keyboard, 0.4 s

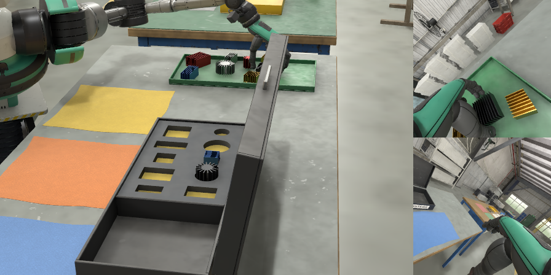R -651 404 1146, 17 90 -39, 35 -43 -83, 96, tips 15 -12 123, 21 106 124, 4 106 125, -13 107 122, -28 104 102. L 173 691 1837, 0 100 0, -96 0 30, 70, tips 15 -4 125, 23 -89 126, 6 -89 125, -10 -41 66, -22 -39 59. Base. Camera 719, -1 45 89, 100 1 0

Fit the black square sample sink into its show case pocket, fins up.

L> x11 thumb 0 -5 0 index 0 6 0 middle 0 8 0
